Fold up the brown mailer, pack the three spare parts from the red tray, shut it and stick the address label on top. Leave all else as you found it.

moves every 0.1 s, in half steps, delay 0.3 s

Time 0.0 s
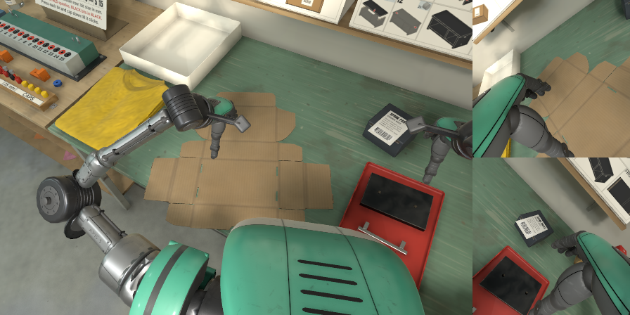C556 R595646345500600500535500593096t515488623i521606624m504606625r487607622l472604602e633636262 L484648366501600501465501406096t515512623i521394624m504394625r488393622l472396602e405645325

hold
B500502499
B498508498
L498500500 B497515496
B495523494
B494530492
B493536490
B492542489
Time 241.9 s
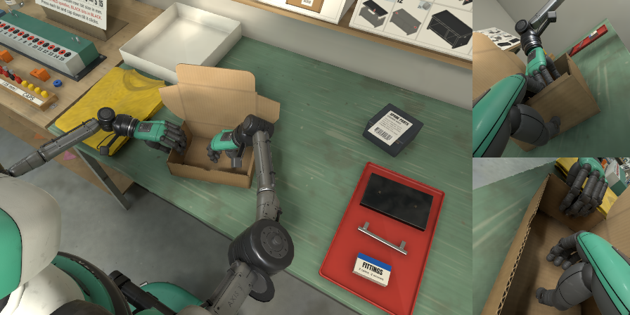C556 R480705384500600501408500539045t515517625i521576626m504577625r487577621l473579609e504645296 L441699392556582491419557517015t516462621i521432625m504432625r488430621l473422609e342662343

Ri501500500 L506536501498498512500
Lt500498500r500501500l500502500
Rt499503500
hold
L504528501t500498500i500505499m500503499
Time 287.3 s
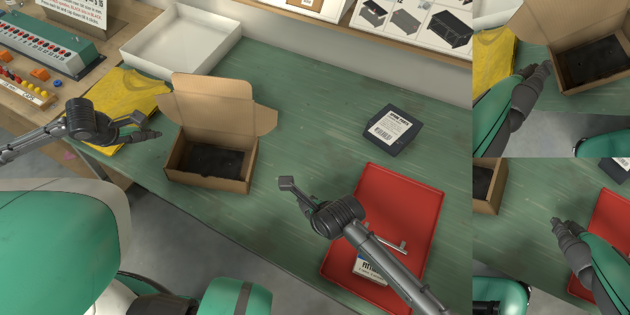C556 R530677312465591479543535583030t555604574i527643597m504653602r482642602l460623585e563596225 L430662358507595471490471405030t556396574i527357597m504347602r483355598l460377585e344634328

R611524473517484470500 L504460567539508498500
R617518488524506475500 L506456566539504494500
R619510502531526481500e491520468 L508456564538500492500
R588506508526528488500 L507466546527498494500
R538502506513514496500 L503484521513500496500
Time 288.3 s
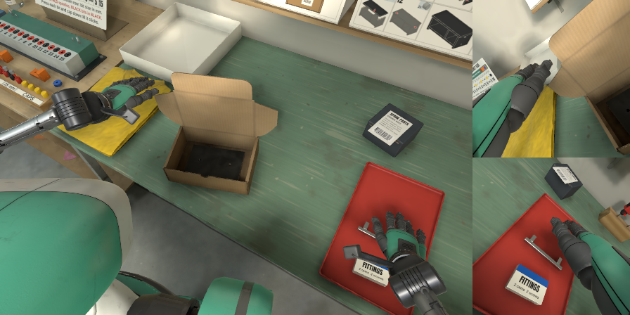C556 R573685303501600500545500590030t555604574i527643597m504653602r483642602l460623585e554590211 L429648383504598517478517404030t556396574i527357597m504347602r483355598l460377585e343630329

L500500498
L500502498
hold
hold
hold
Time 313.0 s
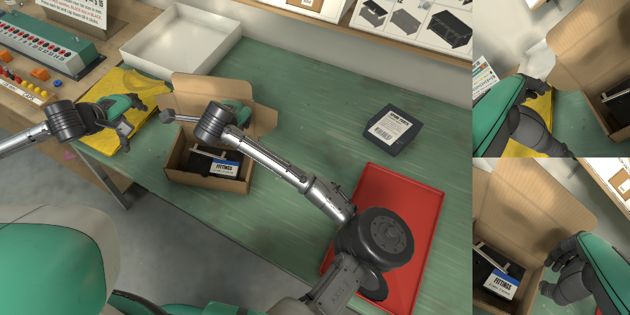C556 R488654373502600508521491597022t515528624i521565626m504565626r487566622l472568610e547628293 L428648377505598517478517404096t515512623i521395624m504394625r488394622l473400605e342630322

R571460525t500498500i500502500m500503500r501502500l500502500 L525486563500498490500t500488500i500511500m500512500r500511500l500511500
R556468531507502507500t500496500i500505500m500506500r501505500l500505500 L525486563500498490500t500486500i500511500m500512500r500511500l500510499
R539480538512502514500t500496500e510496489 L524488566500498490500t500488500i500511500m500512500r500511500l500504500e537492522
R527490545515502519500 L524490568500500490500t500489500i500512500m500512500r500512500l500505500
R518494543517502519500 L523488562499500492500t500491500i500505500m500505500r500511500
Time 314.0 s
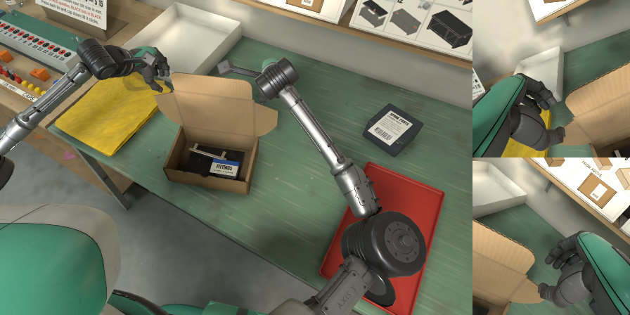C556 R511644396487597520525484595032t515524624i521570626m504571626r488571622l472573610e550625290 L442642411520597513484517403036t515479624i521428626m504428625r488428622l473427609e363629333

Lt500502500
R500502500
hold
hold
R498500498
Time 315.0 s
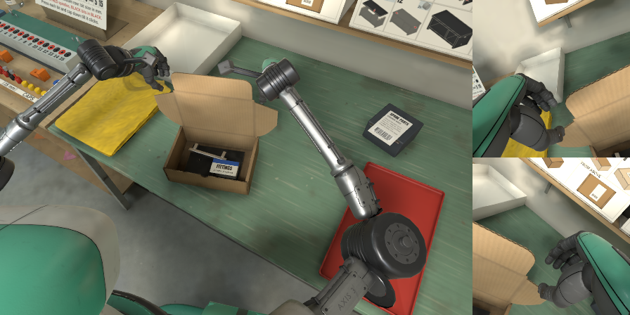C556 R510644395487597520525483595032t515524624i521570626m504571626r488571622l472573610e550626290 L442642410520597514484517403032t515477624i521430626m504430625r488429622l473427609e362630333

R498550498t500504500i500494500m500495500r500494500l500495500 L498552498t500497500i500505500m499505500r500506500l500505500
R500546498t500502500m500495500l500494500 L498548500m500504500
R500542500t500503500i500496500m500495500 L500544500t500495500i500504500m500505500l500505500
R500532500t500501500m500499500 L500532500i500502500m500503500
Rt501510497i500494498m500498499 Lt500498500m500499500
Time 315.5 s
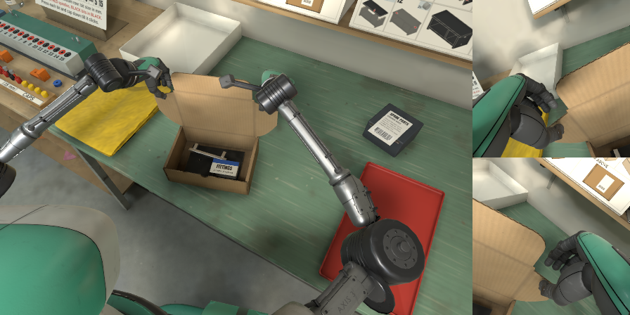C556 R510655395487597521525482595022t515528624i521565626m504566625r488565622l472568610e550631288 L441653410520597514484517403023t515473624i521435626m504434625r488435622l472432609e361635331

Rt500501500i500499500m500498500 Lt501491497i500506498m500503499
Rt500503499i500497499 L500498498t500498500i500501500m500501500
Rt500508498i500495499m500497499r500495500l500495500 Lt500497500i500504500m500504500r500506500l500505500
Rt499501501i500497500m500496500r500494500l500494500 Lm500504501
Ri500498501m500496500r500494500l501494500 Lt499498501i500505500m500505500r500506499l500505500
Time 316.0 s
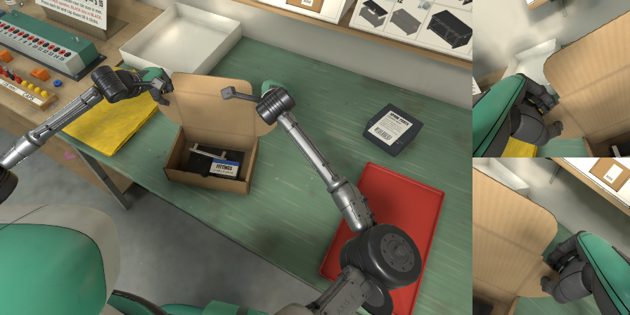C556 R510660395487597521525482595012t516534623i521559625m504562625r488562622l472564610e550633287 L441658410520597514484517403011t516465623i521441625m504438625r488438622l472436609e360637330

Rt499493502i500499501m500497501r500494499l501493499 Lt499497501i500505500m500505500r500506499l500505500
Ri500496500m500495500r500494499 Lt500497500i500505500m500506500r500506500l500505500
Rt500497500i500495500m500495500 Lt500495500i500505500m500505500l500505500
Ri500496500m500495500l500499500 Lt500497499i500502499m500501499r500501500l500504500
Rt501508498i500498499m500499499 Lt501486495i500506497m500502498r500503499l500504500
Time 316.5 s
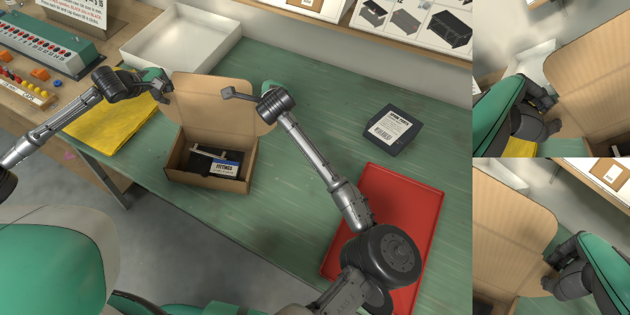C556 R510660395487597521525482595008t515533624i521555625m504557625r488554622l473555609e550633287 L441658410520597514484517403003t515464625i521446626m504445625r488446622l472443609e360637330

Rt502518495i499493497m500497498 Lt503476490i499510495m501504497r500504498
Rt503527490i499489495m501495497 Lt504472487i499514494m501506497r501505498
Rt503525489i499487494m501494497r500496498l500497500 Lr501505498
Rt503524490i499486493 Lt503474488i498516493m500507497l501501500
R498498500498508500500i497485493m500493497r501495498l500497500 L500496498498492500500
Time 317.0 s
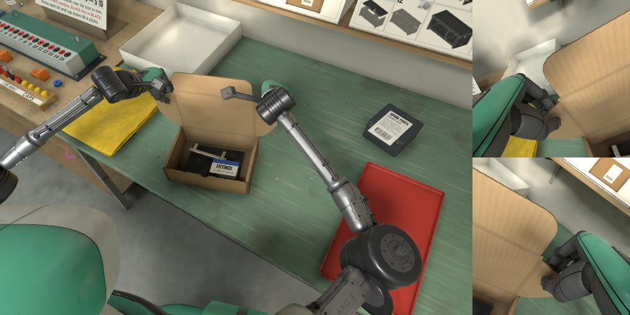C556 R510660395487597521525482595000t515537623i521551625m504552624r488552622l473553609e550633287 L441658410520597514484517403000t515460624i521448625m504447625r487448622l472449610e360637330

R498498498494520501500i495486493m500494497e490490515 L500496498494480501500m500506497
R496498497491530505500 L502498498492470501500l501502499
R496498497489536504500t501525489 L502496498490466500500
R496500497487536504500 L503498496488464502500
R496498499490536502500 L502498498488464502500e536486516
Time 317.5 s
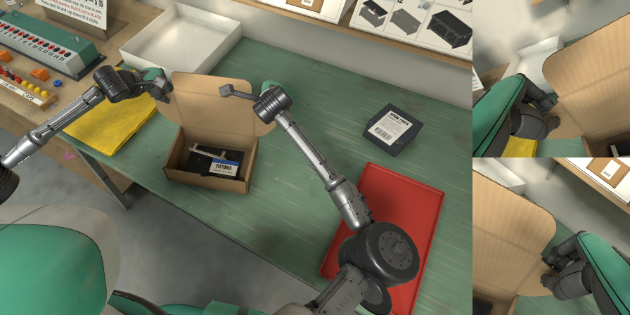C556 R510660395488597519534486593000t517538624i526550624m504551624r488552622l472550609e548631290 L441658410519597513493514401000t514460624i518448625m504448625r487449622l472449610e364636332

R496498497489536504500 L503498496490466500500
R495498495491534507500r501493497 L501498492490466498500
R495498493493534509500 L502496490488464496500
R493498491493536509500 L504496490489464494500
R493498491492536511500 L504498488489464494500
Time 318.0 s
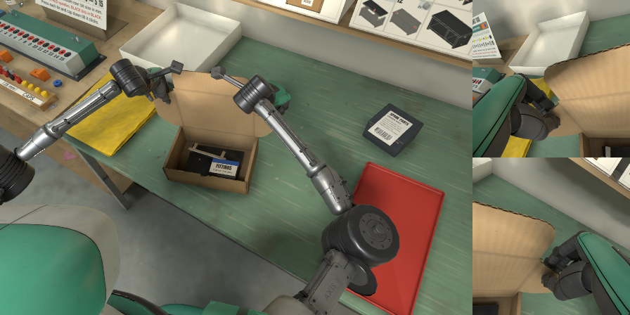C556 R509660394489599513563497577000t515538623i524550624m504552624r488553622l472550609e542631297 L442658409515599508525504403000t514460624i518448625m504448625r487448622l471450609e372634335

R491498491492536511500e479494517 L502498488489464494500
R492500489496536512500e484496514 L502500486493466493500
R490502484502534512500 L503500482498466490500
R491502482506534513500 L503502478500466486500
R489504478510532514500t504525489i496486493 L504504474502468484500
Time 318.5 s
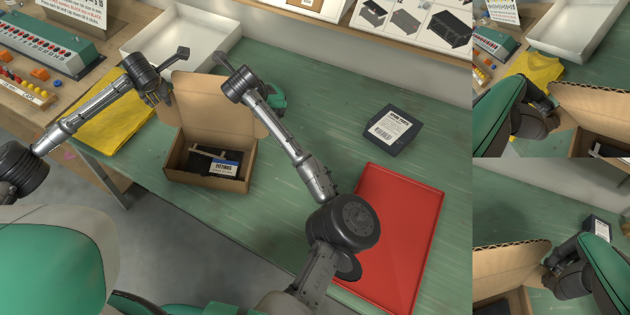C556 R508660392484598511585508553000t515538623i524550624m504551624r488552622l472550609e536630301 L442658406519598503555492417000t514460624i518448625m504448624r487449622l472451609e380634336

R487506478512532514500 L504506472505468483500e493518493
R487508478512532514500 L504506472505468481500
R487508478512532514500i502488495m500495498r500497498 L504506472507468481500
R488510476514532514500 L504508472507468483500
R488512476518528515500 L504512472509472481500
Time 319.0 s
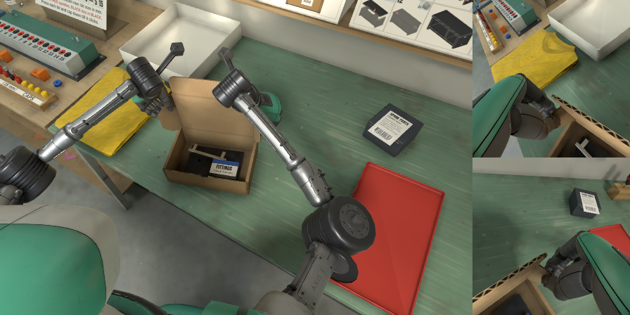C556 R505661387478594525595515526000t515538624i517550624m505551624r488550621l472550609e536635299 L443659401530594514576485437000t514461624i518448625m504448624r488450621l472451609e379639335

R488516474522522514500t503525489i500486493 L505516470514478476500
R486520474526520514500e519532467 L503520468518482474500
R484522475528520516500e520532465 L505522468520482475500
R484524475530516515500t500526488i493485493r501499500 L505526468520484475500t502473488i502517492m500505498r500501500
R484526475530512513500 L505528468522488475500
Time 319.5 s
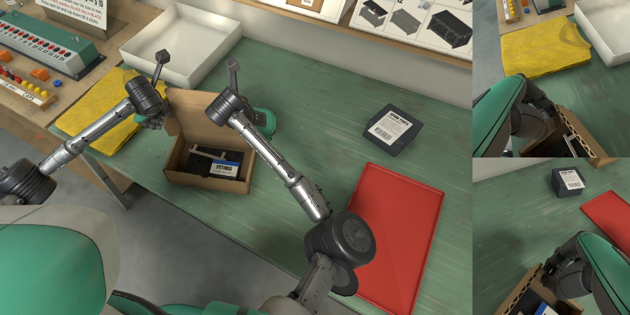C556 R502663382476587544597523506000t517537624i523550625m504551624r488549620l472550609e538641295 L443661395540587530586477455000t515461624i518448625m504448624r488451621l473451609e377645331

R486530476533508507500 L503532470526492478500
R488534474536504504500i500485493r500498499 L503536470529498482500e457530463
R490538474535498499500 L502538472532502487500e454530458
R492540476535496495500e513536445 L502540474534506489500e461538449
R493542479536494491500i503486494e505544440 L500542476534508491500e466542442
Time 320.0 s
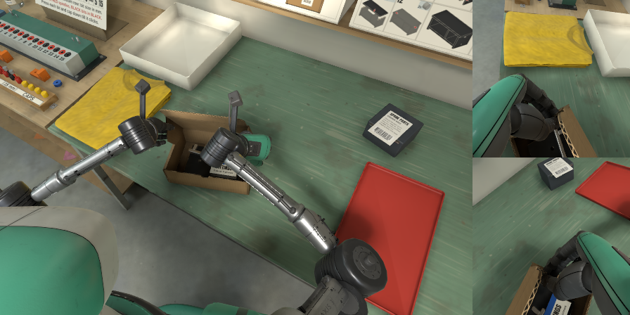C556 R499669375478566572595531500000t515537624i518551625m504552624r489550621l472549609e544651283 L443667387550566557586469461000t515461624i518447625m503447624r487450622l473451609e366657321

R493542481534492491500e501544439 L499542478535510493500i501516493r500503499e469540441
R494534485526492492500e499530453 L501534482527508496500e477530452
R493518493t502525489i499485493 L504520490512506498500
R494506499504496501500
hold
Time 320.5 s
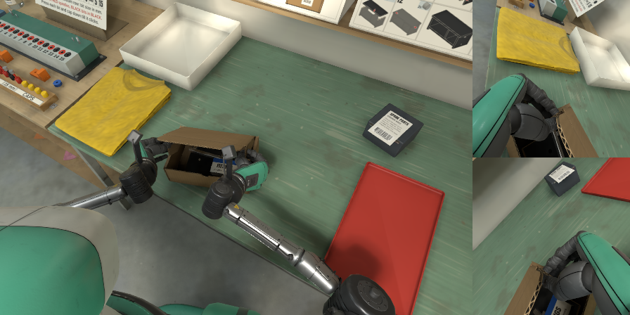C556 R498676370480544588597523511000t516537624i521552625m504552625r488550620l472549609e545659271 L442674382554544572584478450000t515461624i518447625m503447625r487450622l473451609e359665310

hold
Rt500513495i500492497m500496498r500499500
Rt501500500i501500500m500499500r500499500
Rt500499500i500501500m500501500r500501500l500501500
R496500501t500499500i499502500m500502500r500502500l500502500
Rt499498500i499502500m500503500r500503500l500503500 Lt501473487i501517492
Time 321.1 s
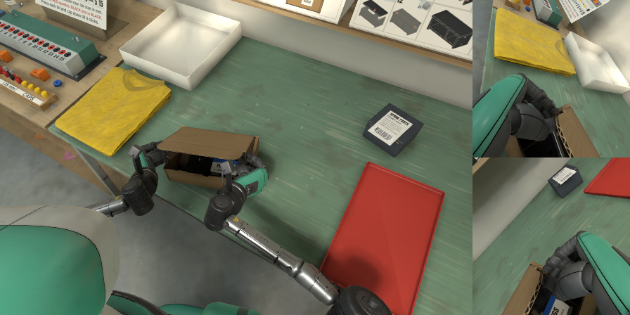C556 R498678369480539590597520513000t516537624i521552625m504552625r488550620l472549609e545661268 L441676381555539574583481448000t514461624i518447625m503447625r487450622l473451609e358667307

Rt500497500i500502500m500503500r500504500l500504500
Rt499496500i500507499m500508500r500509500l500507500 Li500515493
Rt499498500i501507499m500508500r500509501l500509500 Li496508497r501504498
Ri501507499m500508500
Rr500503501l500507500 Li496510496
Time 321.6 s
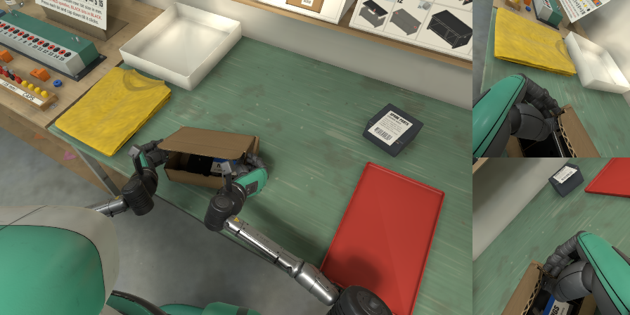C556 R498678369479539590597520514007t516534624i520556626m504556625r488553621l472552609e545661268 L441677382555539574583481448000t516462624i525448625m503447625r487450622l473451609e358667307

R497494491i500500501m500501500r499502500 Lt499473488i497513495
R494480475i500498501m500498501e499512482
R492470462m500497500e494520471 Li498514494
R490468458i500498500m500497500r500499500e492520470
R512472461t500493501i499506500m500505500r500506500l500507500e502516458 Li500515493
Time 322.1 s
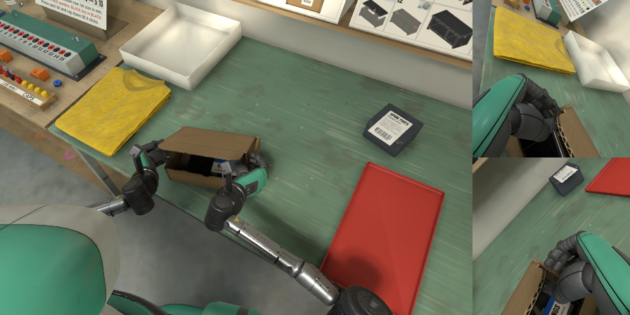C556 R497677367479539589597520514018t515532624i521564625m504565625r487563622l472564609e546662266 L442677382556539573583481448000t515461624i521447625m503447625r487449622l473451609e358667308

R548482465t500487500i499514499m500513499r501511500l500512500e517508432
R571486471500498498500t500494501i500505500m500506500r500505500l500505500e527494419 Li499513494
R574482479497494495500t500495499i500505500m500506500r500506500l500506500e535476431 Li497509497
R546470505486480486500t500492499i500507500m500507500r500509500l500508500e538460478
R502450541472458469500t500486500i500514500m500514500r500514500l500514500 Li499512495
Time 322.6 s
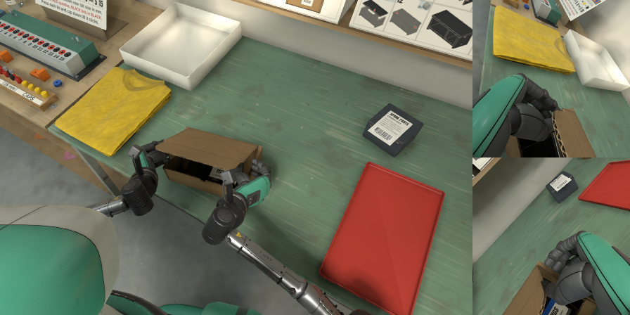C556 R502671357478540589597520515036t515521625i521572625m504571625r487571621l472573609e548664251 L442677381556539573582480447000t515462624i524449625m503448625r487449622l473451609e358667307

R470440562462444458500t500486500i500514500m500514500r500514500l501511500
R458446560458440455500
R456456552458438457500r500505500l501502500
R455464546458436457500
R453470541458436455500
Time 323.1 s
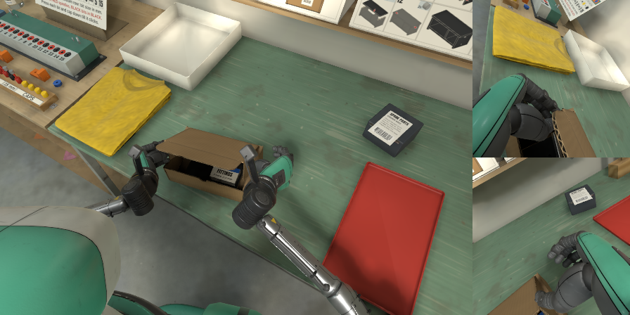C556 R506661364464565567590504543063t515508624i521586626m504586625r487586622l473587609e554654262 L442677381556539573582480447000t514461624i522448625m503448625r487449622l473451609e358667307

R452476535458438455500l500501500e468440600
R454480533458438455500e461432595
R457482532458438455500l499502499e446436589
R448492524467448463500e438452575 Lt501473488r502506497
R431506514479466477500e441474558
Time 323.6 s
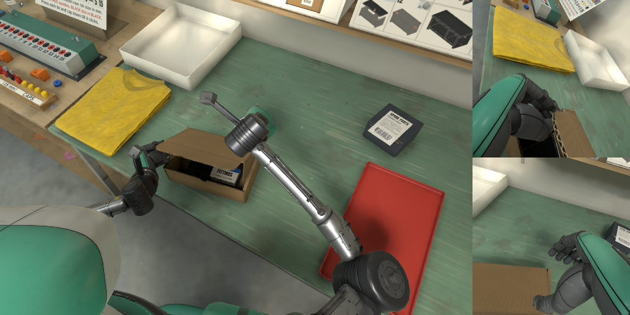C556 R494654373473595514551502586068t515505624i521588626m504588625r487589622l473589609e546640289 L442677381556539573582480447000t514461624i522448625m503448625r487449622l473451609e358667307

R425518503490484488500l500501500e447494540
R430524495497494495500e460506524
R451526490
R476528484
R492518487 Lt500486495i499506498m501503499r500503499
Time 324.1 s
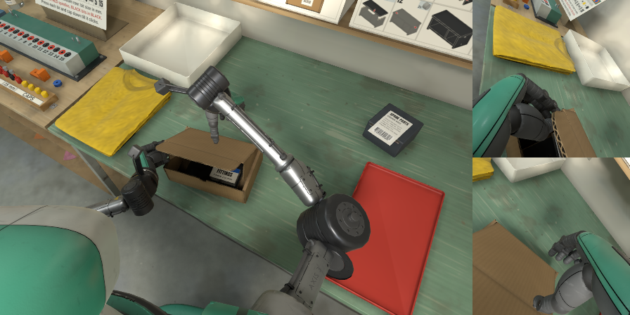C556 R480654376497599486522514597068t515505624i521588626m504588625r487589622l472591608e533633302 L442677381556539573582480447000t514461624i522448625m503448625r488449622l473451609e358667307

R499508494 Lt500499500i500500501m500501500r500501500
Lt500501500i500499500m500499500r500499500l500499500
R500500500 L500500500t500501500i500498500m500498500r500498500l500498500
Lt500501499i500495500m500497499r500497500l500497500
Lt500502499i500495499m500497500r500497500l500496500
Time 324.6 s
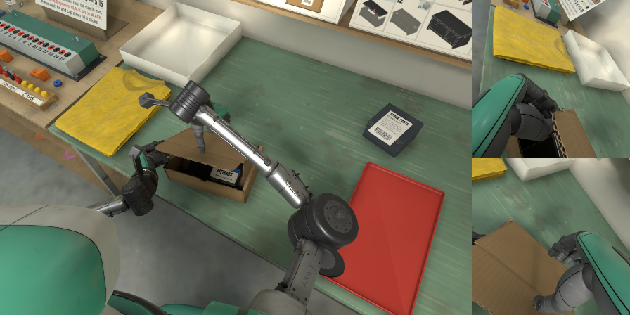C556 R473660373497599486521514597068t515505624i521588626m504588625r487589622l472591609e530636303 L442677381556539573582480447000t515462625i522448626m504447625r487448622l473451609e358667307

Lt500506499i500489499m500493500r500488501l499491500
Lt500505500i500490498r500489500l500489500
Lt500502500i500494499r501492498
Li500499500r500500499l500494500
L497492491
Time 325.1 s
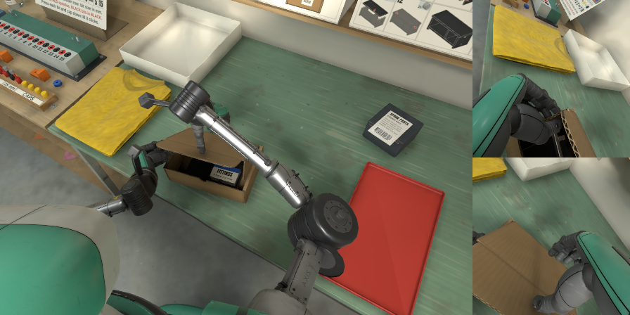C556 R473660373497599486521514597068t515505624i521588626m504588625r487589622l472591609e530636303 L442677381557539573582480447008t515466624i521444626m503443625r487442623l472446609e357667307

L494478473r500503500e497512479
L492470462e499522467
L490468458e501524468
L472474469t500506500i500493500m500493500r500494500l500493500e480510471
L441482489t500512500i500488500m500487500r500489500l500488501e448486472
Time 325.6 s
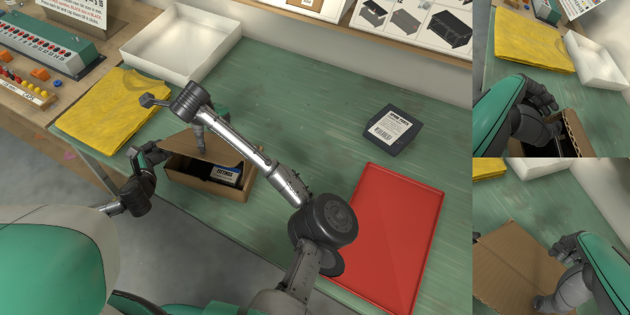C556 R473660374497599486521514597068t515505624i521588626m504588625r487589622l472591609e530636303 L441674377557539572582480447015t515468624i521438625m504439625r488437622l472436609e357669304

L422486504t500516500i500484500m500483500r500488500l500487500e428470469
L423486512501504504500r500488500l501490500e431470463
L450476533507516519500l501493500
L492460564516534543500
L523450585521546560500
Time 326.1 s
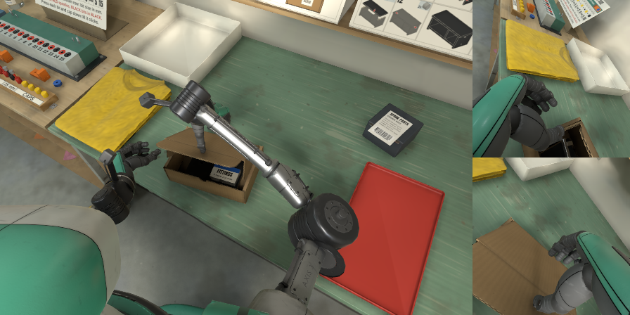C556 R473660373497599486521514597067t515506624i521588626m504588625r487589622l472591609e530636303 L428668373557539572582480446042t515481624i521425625m503424625r488426621l472423609e344666295

Rt501498500 L536454584524550564500
L539462577524550564500e502450555
L540470571522550564500e506450554
L540478567522550564500e512454550
L543488563522552564500e517456549
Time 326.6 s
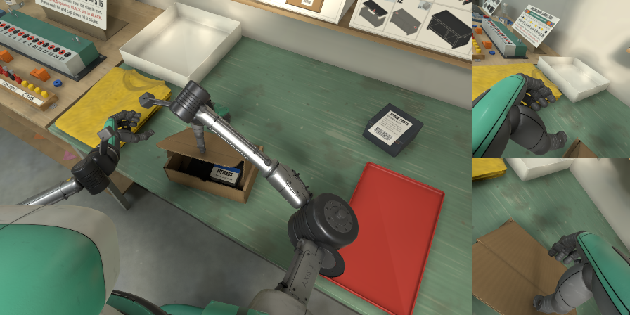C556 R473660374497599486521514597068t515505624i521588626m504588625r487589622l472591609e530636303 L429658391558556559556525421049t515485624i521421625m504420625r488420621l473418609e341653307

L543494559522552564500e521452550
L542502555523552562500e525448550
L545510547523554560500e529440549
Rt500499501 L547520540519558560500
L540520530514554551500
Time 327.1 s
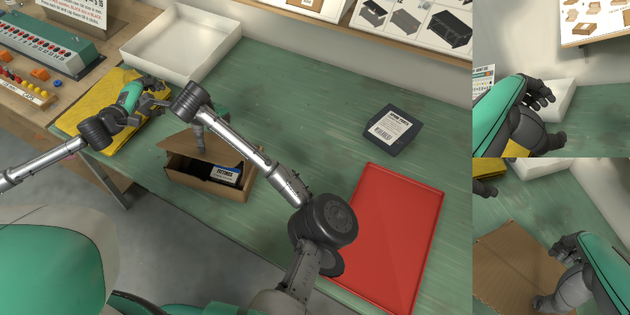C556 R473660373497599486521514597068t515505624i521588626m504588625r487589622l472591609e530636303 L440655408543577548490557418049t515485624i521421625m504420625r488420621l473418609e346640321

L532520517508546538500
L527522506504540529500
Rt499500499 L523522506504538527500e535460522
L519522507504538527500e540490518
L520526503502540529500
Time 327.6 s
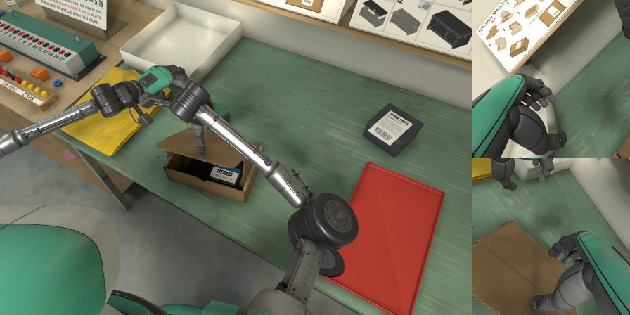C556 R473660374497599486521514597068t515505625i521588626m504588625r487589622l472591609e530636303 L450660416527586542432548445049t515485624i521421625m504420625r488420621l473418609e355621332

L518526503502540529500
L514532502503546531500e560534515
L507540507504558539500
L506552503504556539500
L513562496504538525500
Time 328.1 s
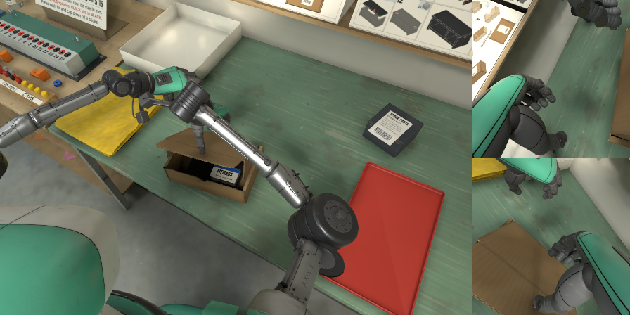C556 R473660373497599486521514597068t515505624i521588626m504588625r487589622l472591609e530636303 L455668418518591536407527476049t515485624i521421625m504420625r488420621l473418609e368624336

L518574491502518512500
L520578487501506506500
Rt501500500 L516564486
L507534493
hold
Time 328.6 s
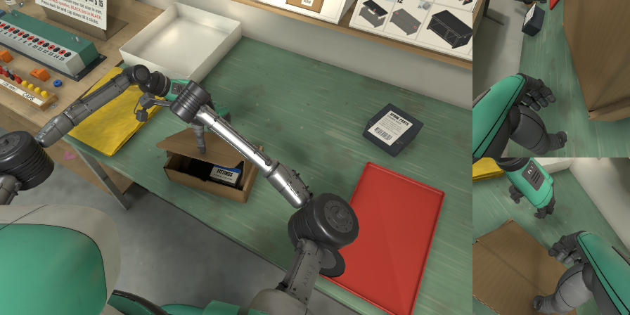C556 R473660373497599486521514597068t515505624i521588626m504588625r487589622l472591609e530636303 L458685417508594534401504511050t515485624i521421625m504420625r488420621l473418609e386631337

hold
hold
hold
R497516481502508500500t500498500i500502500m500502500r500502500l500502499 L505498493500502500500
R494532463504514499500t500494500i500505500m500505500r500505500l500504498 L508500487500506500500
R493538452504516499500t500492500 L508500485500506500500
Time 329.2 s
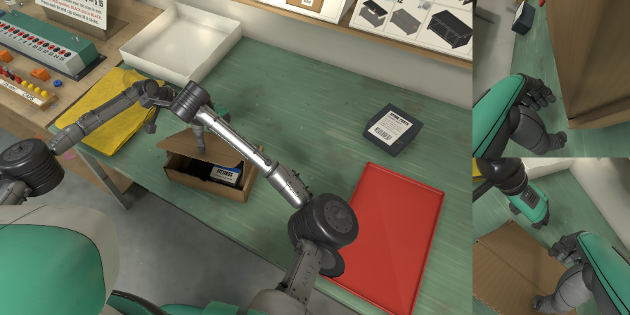C556 R473660373497599486521514597068t515505624i521588626m504588625r487589622l472591609e530636303 L459691416507594534401504511050t515485624i521421625m504420625r488420621l473418609e387633337

R493538456504514499500t500494500i500501500m500501500r500501500l501500500 L508498485500506500500
R493544467504508499500t500490500i500505500m500505500r500505500l500502499 L508500485500506500500
R493552477504504499500t500493500i500503500m500503500r500503500l500501500 L508500485
R495552483505502497500t500490499i500507500m500507500r500506500l500505498 L508500485500504500500
R496550487507500497500 L508500485500506500500
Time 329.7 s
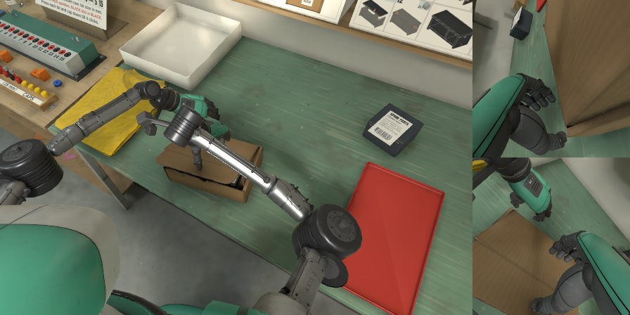C556 R472668364497599490532510594077t515500624i521592626m504592625r487593622l473594607e533643298 L461691412509594534401504516050t515485624i521421625m504420625r488420621l473418609e386634336

R496544489510500498500l500503498 L508500485500506500500e498496502
R498540490513500496500t500501500i500500499 L510498485500506500500e498494502
R497536491513500496500t500506501i500498500m500498500 L508498485500506498500
R497534493515500494500t500515503i500494501m500496500e508510489 L508500485498506498500
R497530493524500492500t500503500i500501500m501500500 L505502491498502500500t502500501
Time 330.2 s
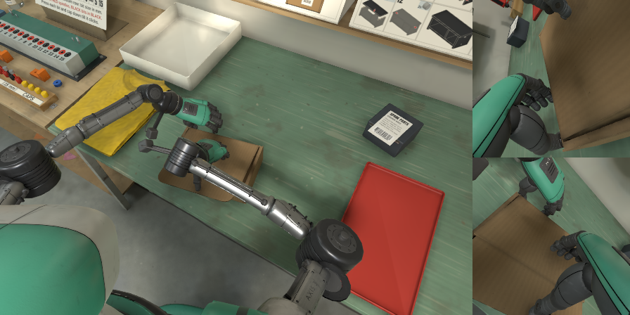C556 R470680361499600496534504594094t515490624i521600626m504599625r487599622l473597606e534648294 L464692409510594534402503520050t514485624i521421625m504420625r488420621l473418609e385634336

R499524492532500489500i500502500m500501500 Lt503500501
R499520492534500487500m500502500 Lt504500501i500499501
R499520494534500487500
R499520496536500487500t501497500 Lt505498500
R499520496534500489500t501497500 Li500499500
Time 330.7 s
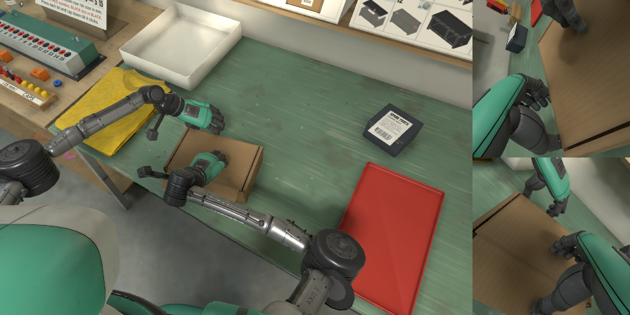C556 R470688360507598519533480592087t515497624i521599626m504599625r487600622l473596606e536652290 L465691407512594533403504523051t512487624i521422625m504420625r488420621l473418609e384634336

R500516498521500493500t501497500 L500504498500500500500t506498500
R502510500t501498500 Lt506498500
R498508490507500497500e498500500
R493508477511500496500t502498500e496504499
R492506472515502494500 Lt506499500
